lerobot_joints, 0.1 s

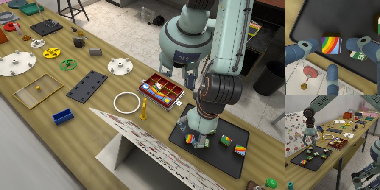R joints 3 41 81 1 48 -71, 559 -25 58, 0 1 -100, 37 93 0, 45, tips 0 -31 146, 27 15 146, -26 15 146. Torso joints 222. Base. Camera 850 -203 609, -63 -3 -78, -10 99 4
{"j1.pos": 2.6, "j2.pos": 40.9, "j3.pos": 81.4, "j4.pos": 1.1, "j5.pos": 48.0, "j6.pos": -71.4, "grip.pos": 32, "thumb_x.pos": 0.0, "thumb_y.pos": -30.8, "thumb_z.pos": 146.0, "index_x.pos": 26.7, "index_y.pos": 15.1, "index_z.pos": 146.4, "middle_x.pos": -26.2, "middle_y.pos": 15.4, "middle_z.pos": 146.1, "t1.pos": 222.0, "forward.pos": 0.0, "left.pos": 0.0, "turn_left.pos": 0.0}

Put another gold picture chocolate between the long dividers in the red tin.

{"j1.pos": 2.7, "j2.pos": 41.1, "j3.pos": 81.5, "j4.pos": 1.1, "j5.pos": 47.7, "j6.pos": -71.5, "grip.pos": 32, "thumb_x.pos": 0.0, "thumb_y.pos": -30.9, "thumb_z.pos": 146.0, "index_x.pos": 26.6, "index_y.pos": 14.9, "index_z.pos": 146.3, "middle_x.pos": -25.5, "middle_y.pos": 14.8, "middle_z.pos": 146.0, "t1.pos": 222.0, "forward.pos": -0.1, "left.pos": -0.1, "turn_left.pos": 0.0}
